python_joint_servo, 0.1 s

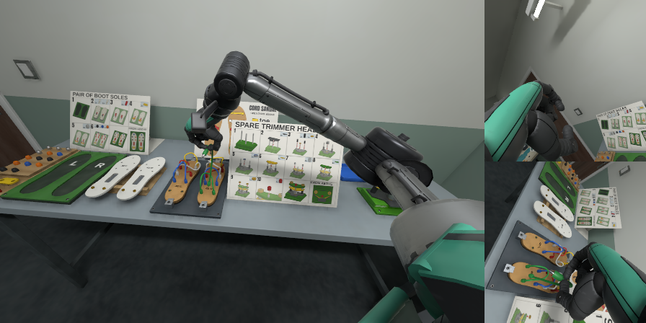R joints 92 49 -63 112 68 -85 11, 523 -143 245, 18 -29 -94, 75 65 -6, 0, tips 18 38 107, 19 52 108, 7 45 63, -10 43 55, -22 42 50. L joints 136 63 -71 112 62 -76 49, 479 233 598, 76 0 -65, -65 0 -76, 15, tips 17 -26 106, 17 -68 108, 7 -43 74, -10 -40 66, -21 -39 59. Torso joints 250. Base. Head -27 28. Camera 135 -41 471, 73 -40 -55, -44 -89 5
right.servo_j([1.598, 0.847, -1.103, 1.951, 1.185, -1.490, 0.191])
right.gripper.move(0.000)
right.move_thumb(0.018, 0.038, 0.107)
right.move_index(0.019, 0.052, 0.108)
right.move_middle(0.007, 0.045, 0.063)
right.move_ring(-0.010, 0.043, 0.055)
right.move_little(-0.022, 0.042, 0.050)
left.servo_j([2.377, 1.102, -1.231, 1.960, 1.090, -1.334, 0.853])
left.gripper.move(0.015)
left.move_thumb(0.017, -0.026, 0.106)
left.move_index(0.017, -0.068, 0.108)
left.move_middle(0.007, -0.043, 0.074)
left.move_ring(-0.010, -0.040, 0.066)
left.move_little(-0.021, -0.039, 0.059)
torso.move(0.250)
base.move(0.000, 0.000, 0.000)
head.move(-0.463, 0.482)

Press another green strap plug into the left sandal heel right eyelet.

right.servo_j([1.597, 0.849, -1.102, 1.952, 1.185, -1.489, 0.190])
right.move_thumb(0.019, 0.047, 0.101)
right.move_index(0.021, 0.044, 0.103)
right.move_middle(0.007, 0.044, 0.063)
right.move_ring(-0.010, 0.043, 0.056)
right.move_little(-0.021, 0.042, 0.050)
left.servo_j([2.378, 1.100, -1.231, 1.959, 1.089, -1.336, 0.854])
left.move_thumb(0.017, -0.026, 0.107)
